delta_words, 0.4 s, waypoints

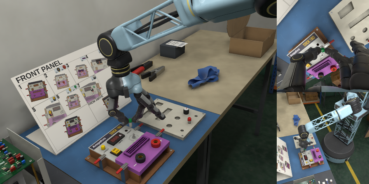R -68 524 762, 6 100 2, 98 -6 20, 8, tips 0 -17 175, 30 94 176, 0 14 178, -30 107 171. Camera 621, -4 48 87, 100 7 0

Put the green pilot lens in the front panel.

R left 18 down 6 near 1 tipleft 1 close 8t500509497i500500500m500486495r500501500
